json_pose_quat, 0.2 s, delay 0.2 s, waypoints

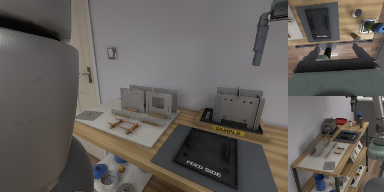R 397 -233 295, 0 0 -100, 0 -100 0, 110. Base. Camera 36 -124 304, 81 52 -29, 54 -84 -2
{"arm": {"position": [0.397, -0.233, 0.295], "rotation": [0.001, -1.000, 0.000, 0.000], "gripper": 0.110}, "base": [0.000, 0.000, 0.000]}

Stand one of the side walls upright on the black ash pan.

{"arm": {"position": [0.397, -0.231, 0.295], "rotation": [0.000, -1.000, 0.000, 0.000]}, "base": [0.000, 0.136, 0.001]}
